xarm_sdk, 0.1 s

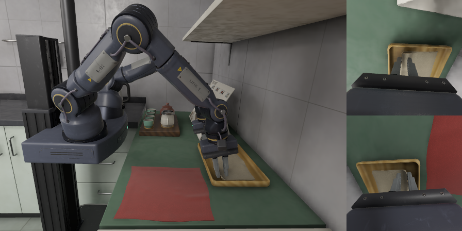R 563 -290 26, 21 0 -98, -98 -1 -21, 17. L 561 -79 27, 20 0 -98, 98 2 20, 17. Base. Camera 375 -870 386, 3 96 -27, 100 -2 4
right.set_servo_cartesian([563.4, -289.9, 26.4, -167.9, 0.1, -89.4])
right.set_gripper_position(134)
left.set_servo_cartesian([560.7, -78.7, 27.4, 168.2, 0.5, 91.1])
left.set_gripper_position(128)
base.move(0.0, 0.0, 0.0)

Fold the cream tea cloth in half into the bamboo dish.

right.set_servo_cartesian([563.3, -289.4, 26.7, -168.0, 0.1, -89.4])
left.set_servo_cartesian([560.4, -79.3, 27.4, 168.3, 0.5, 91.1])
base.move(0.0, -0.1, 0.0)
